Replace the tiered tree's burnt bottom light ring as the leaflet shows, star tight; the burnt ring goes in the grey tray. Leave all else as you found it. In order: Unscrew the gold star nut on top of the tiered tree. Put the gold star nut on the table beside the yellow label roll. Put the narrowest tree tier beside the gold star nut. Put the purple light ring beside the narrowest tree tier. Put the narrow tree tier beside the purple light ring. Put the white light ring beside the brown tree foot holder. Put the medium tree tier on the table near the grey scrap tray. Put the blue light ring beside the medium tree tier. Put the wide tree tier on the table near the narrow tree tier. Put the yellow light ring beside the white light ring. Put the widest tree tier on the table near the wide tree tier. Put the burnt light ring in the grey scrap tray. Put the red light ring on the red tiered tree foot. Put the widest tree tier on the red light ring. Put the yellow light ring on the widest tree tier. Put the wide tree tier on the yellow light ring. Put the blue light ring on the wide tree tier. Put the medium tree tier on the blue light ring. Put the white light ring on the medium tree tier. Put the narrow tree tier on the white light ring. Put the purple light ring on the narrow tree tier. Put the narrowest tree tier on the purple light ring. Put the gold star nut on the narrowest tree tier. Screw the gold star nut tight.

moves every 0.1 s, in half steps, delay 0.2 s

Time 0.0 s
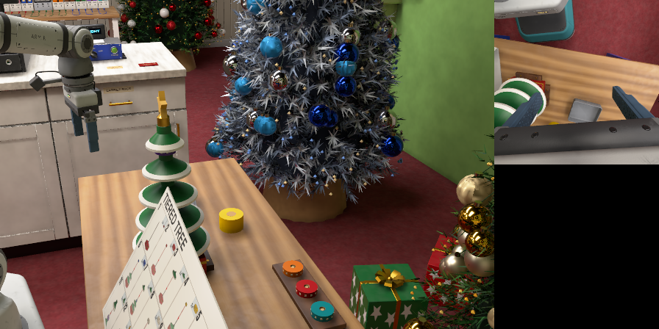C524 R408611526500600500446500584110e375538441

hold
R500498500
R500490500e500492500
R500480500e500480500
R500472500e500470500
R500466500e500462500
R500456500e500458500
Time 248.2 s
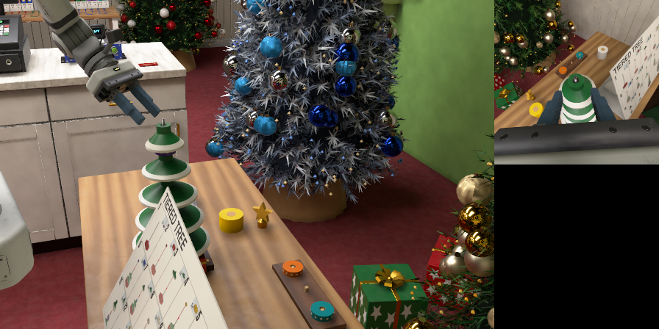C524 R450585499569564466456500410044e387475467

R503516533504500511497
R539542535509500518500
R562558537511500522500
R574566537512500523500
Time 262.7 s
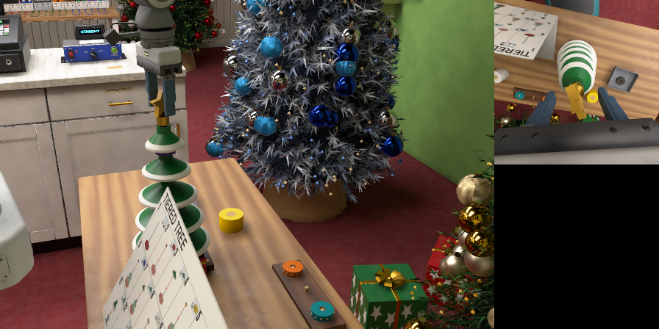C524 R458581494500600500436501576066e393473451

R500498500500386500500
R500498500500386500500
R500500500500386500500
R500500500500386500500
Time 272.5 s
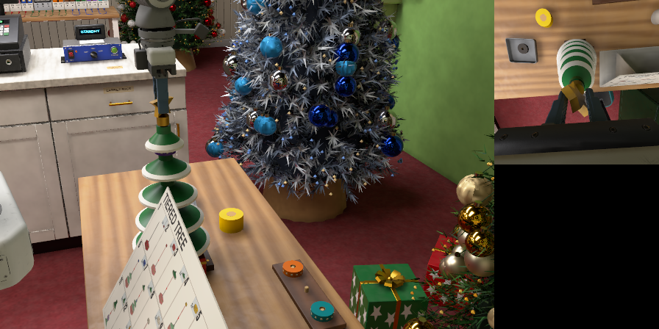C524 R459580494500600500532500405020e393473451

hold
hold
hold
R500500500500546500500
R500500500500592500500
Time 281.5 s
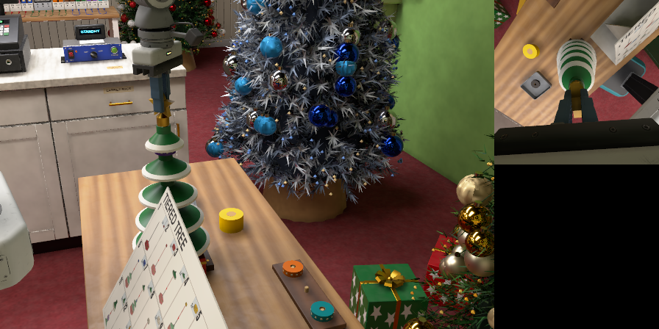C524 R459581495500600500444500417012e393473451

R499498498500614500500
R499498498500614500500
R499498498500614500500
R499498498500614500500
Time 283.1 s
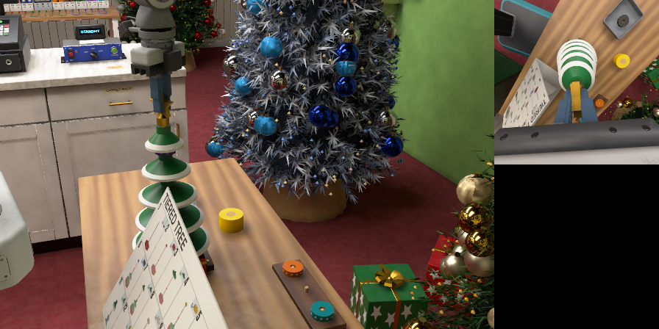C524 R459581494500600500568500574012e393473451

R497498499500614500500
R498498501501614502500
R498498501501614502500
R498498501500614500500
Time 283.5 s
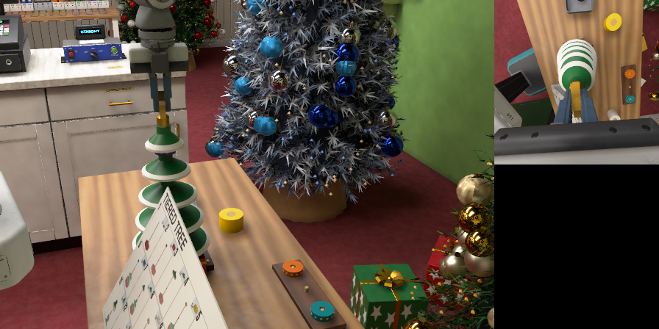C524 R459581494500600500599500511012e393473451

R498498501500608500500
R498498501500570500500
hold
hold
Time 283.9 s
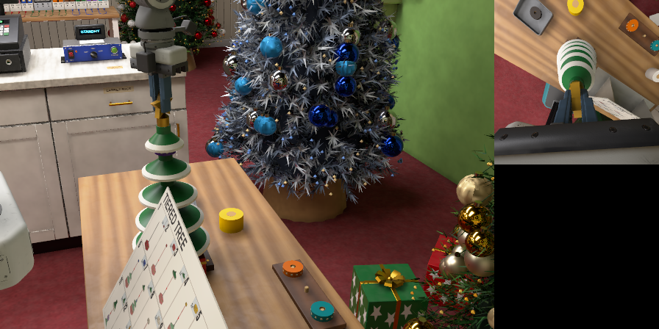C524 R459581494500600500579500439012e393473451

hold
R500498500501500502531
hold
hold
R500498500500500500500
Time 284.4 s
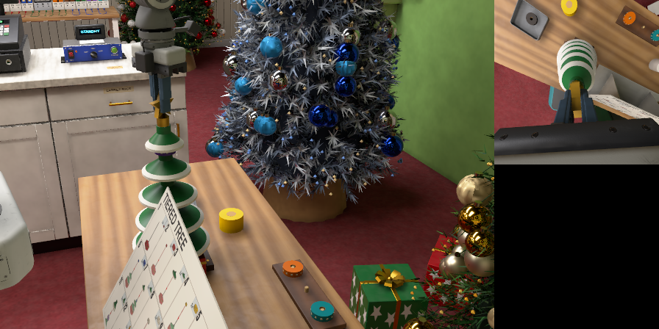C524 R459581494500600500576500435018e393473451

hold
hold
hold
hold
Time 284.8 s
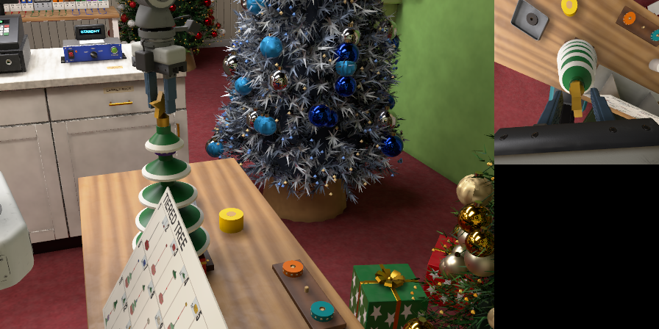C524 R459580494500600500576500435043e393473451

R499500498500478500523
R499500498500438500500
R500500500500408500500
R500500500500398500500
R500500500500396500500
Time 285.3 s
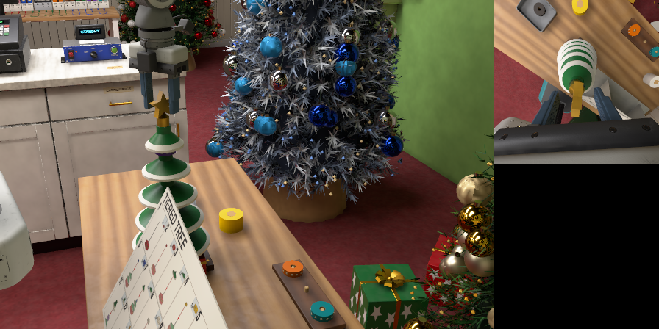C524 R458581494500600500591500459058e393473451

R500500500500396500500
R500500500500396500500
R500500500500398500500
R500500500500398500500
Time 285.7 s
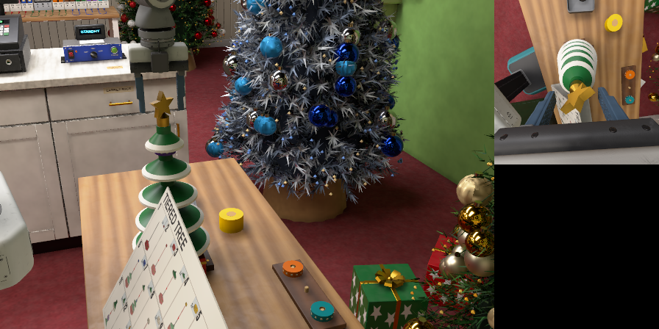C524 R459581494500600500591500541066e393473451

R500498500500396500500
R500498500501396502500
R500500500501396502500
R500500500500396500480
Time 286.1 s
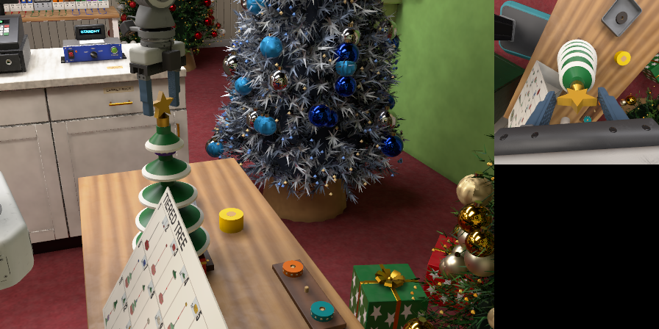C524 R458580494500600500539500592066e393473451

R500500500500396500500
R500500500500420500500
R500500500500460500500
hold
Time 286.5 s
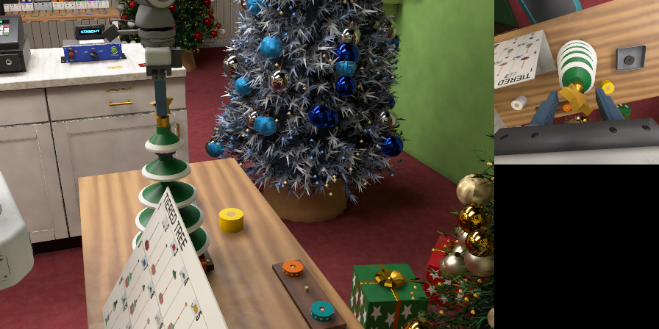C524 R459581494500600500472500596049e394473451

hold
R499500498500500500460
R499500498500500500460
R500500500500500500463
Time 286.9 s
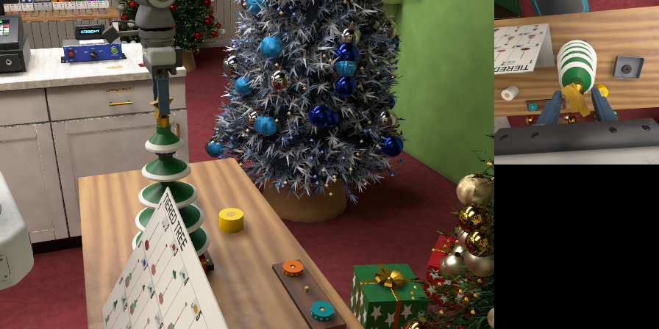C524 R458581494500600499467501594037e393473451

hold
hold
hold
hold
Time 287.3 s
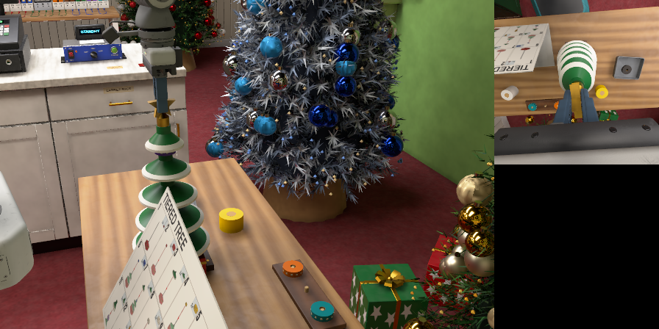C524 R458581494500600500467500594012e393473451

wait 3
R500500500500544500500
R500500500500586500500
R500500500500606500500
R500498500500606500500
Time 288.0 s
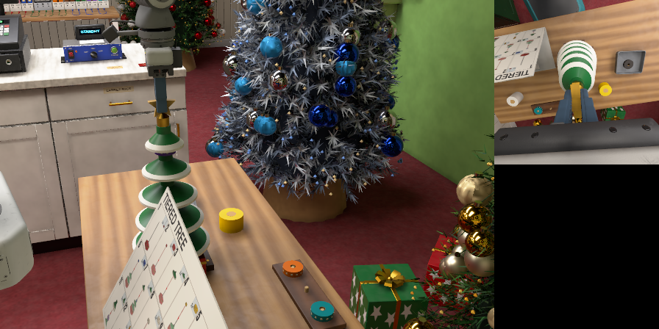C524 R458581494500600500486500599012e393473451

R502498499500606500500
R501498497500600500500
R501498497500566500500
hold
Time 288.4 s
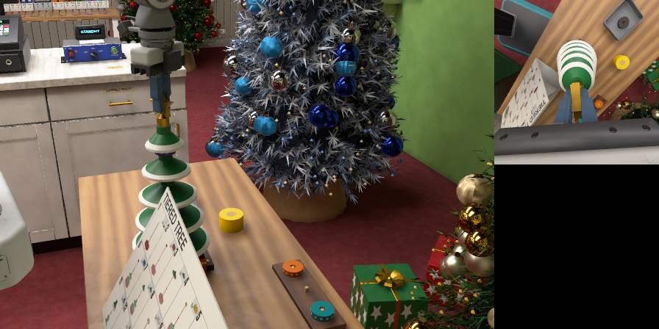C524 R458581495500600500564500577012e393473451

hold
hold
R499498498498502501523
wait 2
R499498498500502500500
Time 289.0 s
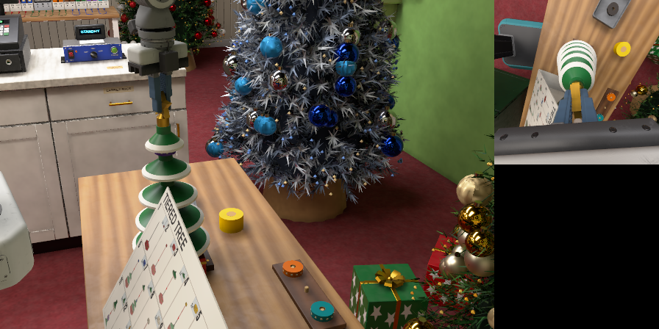C524 R458581495500600500572500570012e393473451

R500500500
hold
R500492500500500500540
R500474500500500500540
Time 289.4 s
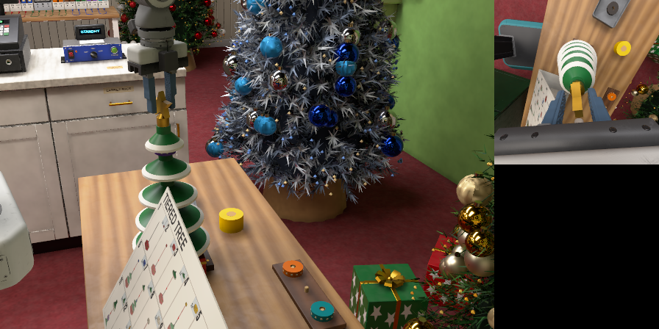C524 R458580494500600500573500569035e393473451

R500450500500500500540
R499428498500500500540
R490420492500500500540
R472430480500500500540
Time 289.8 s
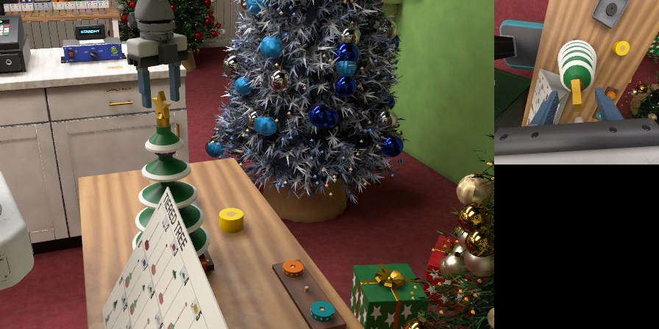C524 R458573494500600500573500569066e389472448

R460450473
R460470473
R475484482
R489494493
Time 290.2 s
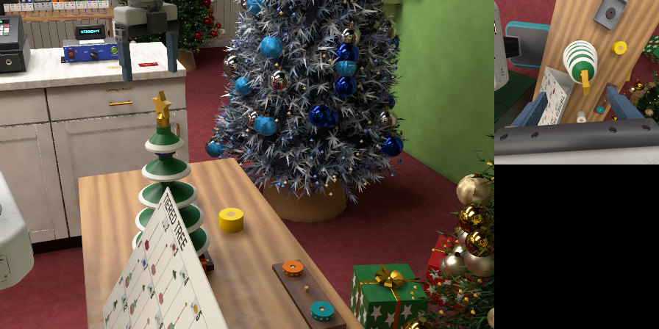C524 R454561491500600500573500569097e381470443

hold
hold
hold
hold
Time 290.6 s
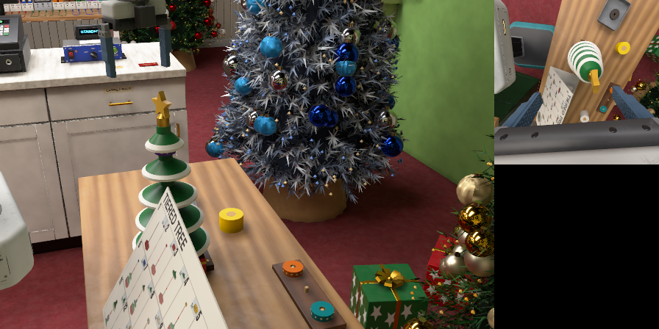C524 R450559489500600500573500569110e378470440

hold
hold
hold
hold
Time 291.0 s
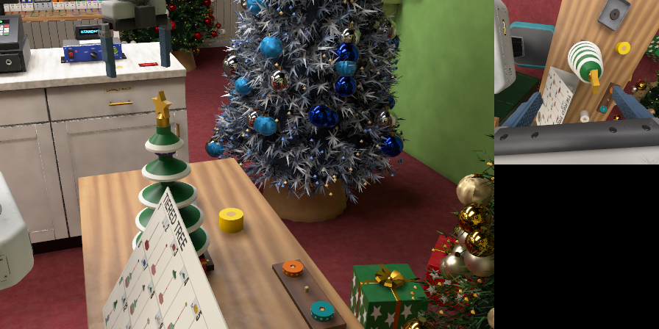C524 R450559489500600500573500569110e378470440

hold
hold
hold
hold
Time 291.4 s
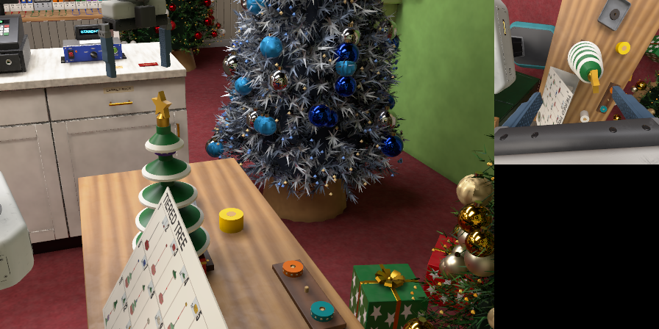C524 R450559489500600500573500569110e378470440

done
